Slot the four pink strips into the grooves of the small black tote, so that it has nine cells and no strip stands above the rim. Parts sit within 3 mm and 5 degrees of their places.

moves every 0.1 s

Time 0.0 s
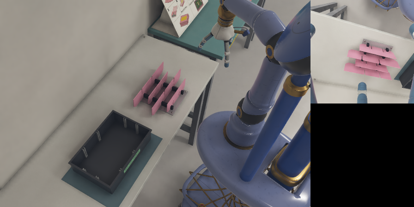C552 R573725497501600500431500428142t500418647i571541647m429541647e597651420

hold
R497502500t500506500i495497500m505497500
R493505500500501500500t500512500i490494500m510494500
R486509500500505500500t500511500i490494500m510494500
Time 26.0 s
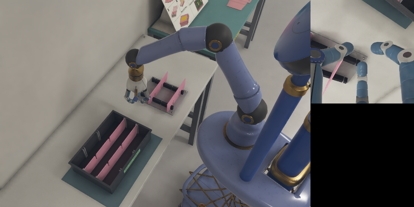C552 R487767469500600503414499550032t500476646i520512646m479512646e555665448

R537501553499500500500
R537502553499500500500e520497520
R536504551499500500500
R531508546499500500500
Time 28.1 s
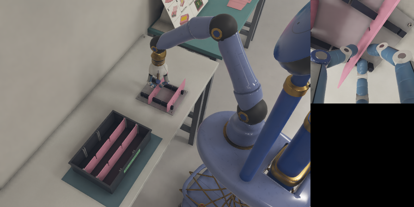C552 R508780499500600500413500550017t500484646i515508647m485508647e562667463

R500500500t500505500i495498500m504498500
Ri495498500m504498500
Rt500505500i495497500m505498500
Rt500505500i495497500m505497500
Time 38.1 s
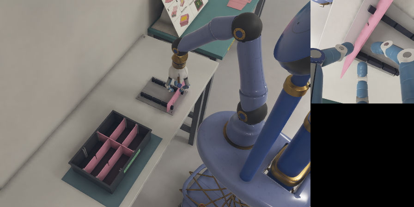C552 R530774488500600499413500550032t500476647i521512647m479512646e577656450

hold
R499503499
R499507499
R499510500
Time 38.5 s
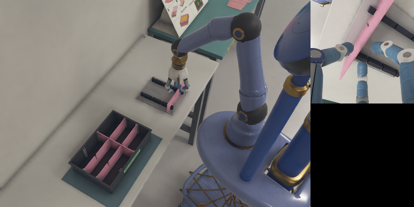C552 R530776488500600500413500550032t500476647i521512647m479512646e576657451

R500511500t500503500i497498500m502499500
R500510500t500505500i495497500m504498500
R500508500t500505500
R500505500t500505500i495497500m504497500
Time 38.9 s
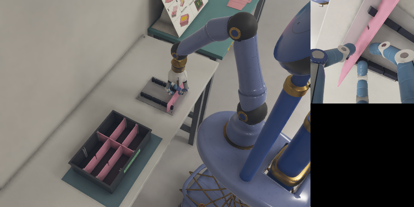C552 R530780488500600500413500549024t500480647i517510647m482511647e574658453

R500502500t500505500i495497500m504497500
Rt500505500i495497500m504497500
Rt500505500i495497499m504498500
R500500500t500505500i494497499m504498500
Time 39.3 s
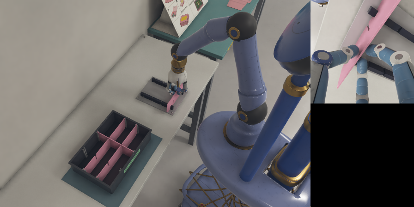C552 R530780488500600500413500549013t500486647i512507647m486508647e574658453

Rt500505500i495497500m505498500
Rt500505500i496498500m505497500
Rt500500499i495497500m505497500
R500499500t500501499i497497499m501499499
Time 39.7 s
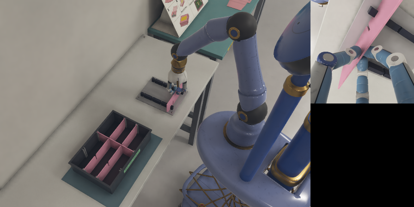C552 R530780488500600500413500549005t500489647i508506648m491506647e574658453

R500493500t500513493i485490490m514491491
R500485500t500525485i474484477m525485479
R500475500t500532477i467479465m533480468
R500467499t500530478m531481469
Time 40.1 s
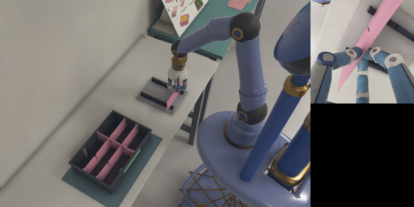C552 R530775488500600500413500550000t500492646i504504646m494505645e577656450

R499460499t500529479i469479468m531481469
R497457496
R488462485500495499500i468479466
R476471473499490499500i468479467
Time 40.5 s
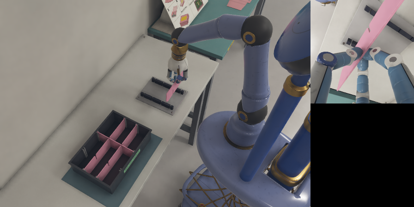C552 R528758485500600500412499547000t500492646i504505646m494505645e583653441

R464482461499482500500
R458490454499477500500
R456495450498474500500
R455498450498473500500
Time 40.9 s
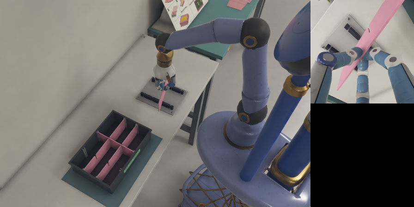C552 R511752467500600499402501519000t500492646i504505646m494505645e579653440

R455500450498473500500
R455500450498473500500
R455500450498473501500
R455501450498473501500
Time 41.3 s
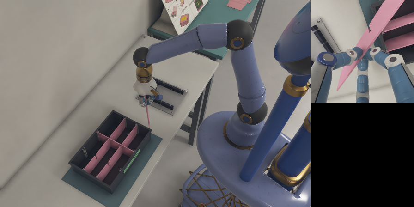C552 R492752446502600497402501480000t500492646i504505646m494505645e566658442

R454501450498474500500
R454500450498474500500
R454500450498473500500
R455500450498473500500
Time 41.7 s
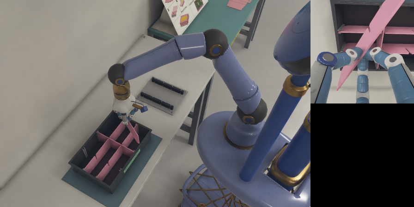C552 R473752425505600496417502444000t500492646i504505646m494505645e548667441

R455502450499473500500
R456504451499474500500
R461507456499479501500
R467511464499485501500
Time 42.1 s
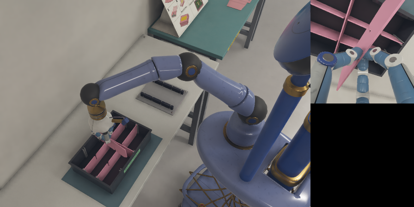C552 R455754405508600497442502419000t500492646i504505646m494505645e529685431

R478514476500491501500
R487515487
R494509496
hold
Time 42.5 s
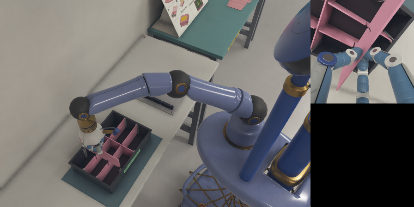C552 R449759398508600497449502414000t500492646i504505646m494505645e522695424

hold
hold
R500501501499499500500
R500503502498498499500
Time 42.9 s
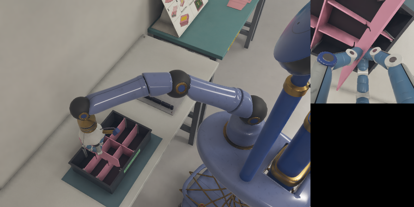C552 R449759398507600497449501414000t500492646i504505646m494505645e522695425

R501505502498498499500
R501506501498499499500
R500505500
R500505500
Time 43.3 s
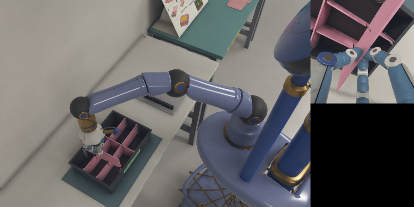C552 R449762399509599494450499413000t500492646i504505646m494505645e522696426

R500505500
R500505501
R500506501
R500506500
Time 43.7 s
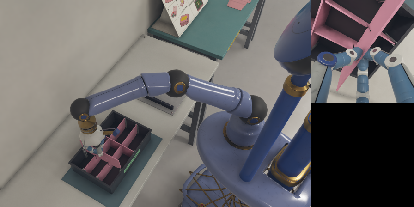C552 R449764399509599494450499413000t500492646i504505646m494505645e521696426

R501506500
R500505500
R498504502501500500500
R497504502501500501500
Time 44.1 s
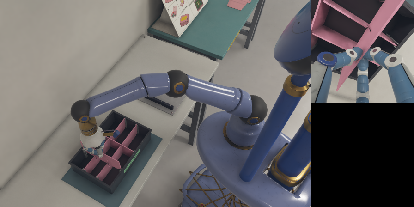C552 R449766399509599495450500413000t500492646i504505646m494505645e521697426

R499504500501500502500
R501504500502500503500
R502504500502500503500
R502504500501500503500
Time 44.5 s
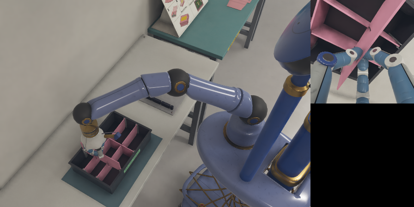C552 R449768399505600497450500413000t500492646i504505646m494505645e522695427

R502505499501500502500
R502504499501500502500
hold
hold
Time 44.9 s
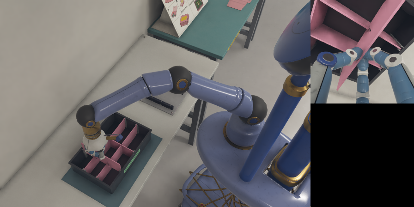C552 R449770399503600498450500413000t500492646i504505646m494505645e523693427

hold
R500505499501500500500
R501510499502500500500
R501516499e496507501
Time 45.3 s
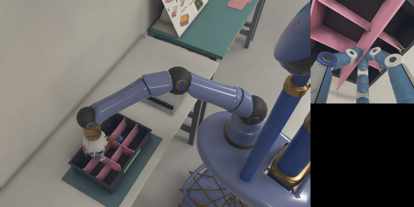C552 R449772398503600499450501413000t500492646i504505646m494505645e523693427

R500518500
R500518500
R500515500
R500511500
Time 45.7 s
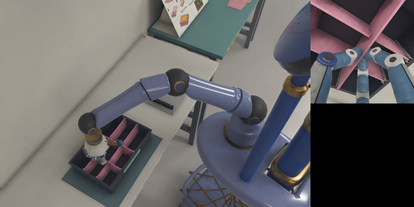C552 R450779398503600500450501413000t500492646i504505646m494505645e521696427

R500507501t500522486i474483477m525485479
Rt500508496i490494494m509494494
Rt500499500i501500500m499500500
Rt500499500i501500500m499500500
Rt500498499i501500499m499500499
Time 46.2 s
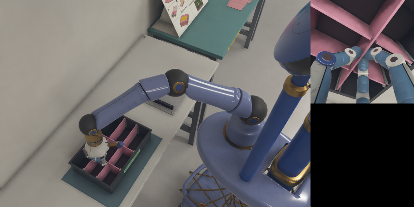C552 R449781398503600500450501413003t500490646i506506646m492506645e521697428

Rt500498499i502500499m499500499
Ri502500499
R501500500t500498500i502500500
Rt500499500
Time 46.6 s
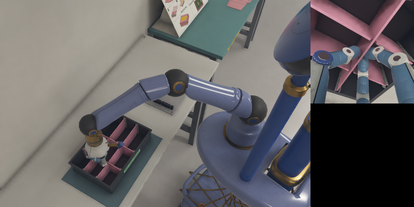C552 R450781398503600500450501413006t500487645i507507646m491507645e521697428

Rt500500501
Rt500501500i501500500
Rm500499500
hold
R500499500
R500494499
R499487498t500497500i503501500m498500500
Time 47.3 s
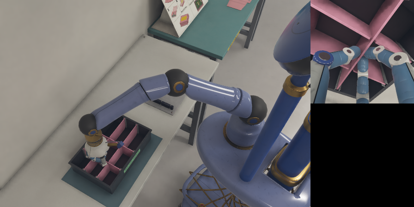C552 R449780398503600500450501413007t500488646i508507646m491506645e521697427

R500478499t500491501i510504501m491504502
R501471500500500501500t500485501i515507501m486507502
R505463502t500482501i518509501m482510502
R509457503500500501500t500482500i517509500m483510500
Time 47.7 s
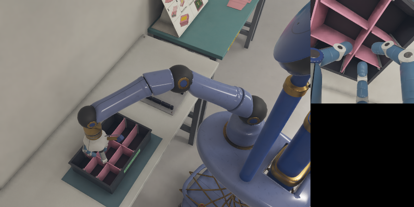C552 R450767398501600500450500413040t500471647i524514647m477514647e524692427

R514459504m488507500
R516466504500500501500
R514476503i503501500
R510484501
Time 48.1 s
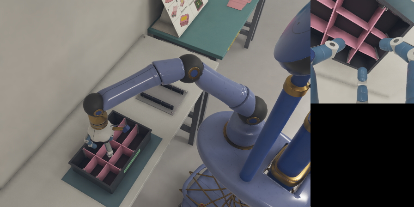C552 R456754399500600500450499413059t500462646i532519646m468519647e531682429

R505492501
hold
hold
hold
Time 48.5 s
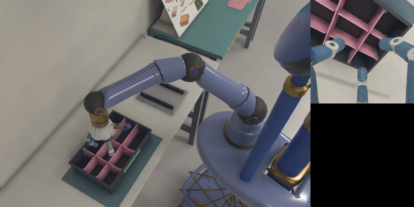C552 R457752400500600500450500413059t500462646i533519646m468519647e532680430

hold
hold
hold
hold
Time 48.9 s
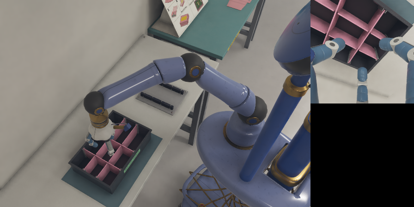C552 R457752400500600500450500413059t500462646i533519646m468519647e532680430

hold
hold
hold
hold
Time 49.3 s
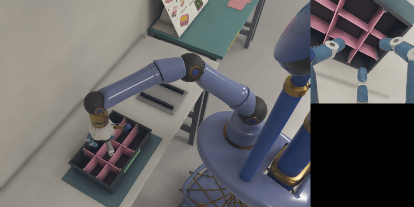C552 R457752400500600500450500413059t500462646i533519646m468519647e532680430

done
